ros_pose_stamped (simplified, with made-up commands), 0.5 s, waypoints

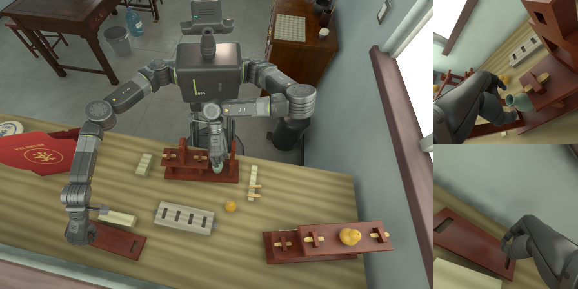R 714 -451 81, 0 0 -100, 96 -28 0, 0, tips 15 42 123, 17 54 126, 7 44 68, -10 41 60, -21 40 55. L 421 30 151, 1 18 -98, -100 8 0, 35, tips 16 -12 124, 15 -82 125, 6 -43 74, -10 -41 66, -21 -39 59. Base. Camera 827 25 947, -51 0 -86, 2 100 -1
right_pose: {position: {x: 0.7138, y: -0.4514, z: 0.0806}, orientation: {x: -0.801, y: -0.599, z: 0.000, w: 0.002}}
right_gripper: {position: 0.0000}
right_thumb: {thumb_x: 0.0146, thumb_y: 0.0419, thumb_z: 0.1233}
right_index: {index_x: 0.0168, index_y: 0.0536, index_z: 0.1256}
right_middle: {middle_x: 0.0067, middle_y: 0.0436, middle_z: 0.0680}
right_ring: {ring_x: -0.0096, ring_y: 0.0411, ring_z: 0.0602}
right_little: {little_x: -0.0212, little_y: 0.0399, little_z: 0.0546}
left_pose: {position: {x: 0.4212, y: 0.0297, z: 0.1512}, orientation: {x: -0.676, y: 0.731, z: 0.061, w: 0.066}}
left_gripper: {position: 0.0352}
left_thumb: {thumb_x: 0.0155, thumb_y: -0.0122, thumb_z: 0.1242}
left_index: {index_x: 0.0147, index_y: -0.0815, index_z: 0.1253}
left_middle: {middle_x: 0.0059, middle_y: -0.0434, middle_z: 0.0737}
left_ring: {ring_x: -0.0099, ring_y: -0.0407, ring_z: 0.0656}
left_little: {little_x: -0.0211, little_y: -0.0389, little_z: 0.0593}
base: {forward: 0.0000, left: 0.0000, turn_left: 0.000}

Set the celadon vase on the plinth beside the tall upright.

right_pose: {position: {x: 0.7135, y: -0.4511, z: 0.0808}, orientation: {x: -0.801, y: -0.599, z: 0.000, w: 0.001}}
right_thumb: {thumb_x: 0.0153, thumb_y: 0.0455, thumb_z: 0.1221}
right_index: {index_x: 0.0172, index_y: 0.0507, index_z: 0.1248}
right_middle: {middle_x: 0.0066, middle_y: 0.0436, middle_z: 0.0685}
right_ring: {ring_x: -0.0097, ring_y: 0.0413, ring_z: 0.0600}
right_little: {little_x: -0.0209, little_y: 0.0392, little_z: 0.0548}
left_pose: {position: {x: 0.4214, y: 0.0291, z: 0.1384}, orientation: {x: -0.673, y: 0.734, z: 0.057, w: 0.067}}
left_gripper: {position: 0.0342}
left_thumb: {thumb_x: 0.0150, thumb_y: -0.0148, thumb_z: 0.1242}
left_index: {index_x: 0.0147, index_y: -0.0791, index_z: 0.1252}
left_middle: {middle_x: 0.0059, middle_y: -0.0434, middle_z: 0.0738}
left_ring: {ring_x: -0.0099, ring_y: -0.0407, ring_z: 0.0657}
left_little: {little_x: -0.0216, little_y: -0.0389, little_z: 0.0594}
base: {forward: 0.0003, left: 0.0000, turn_left: 0.000}
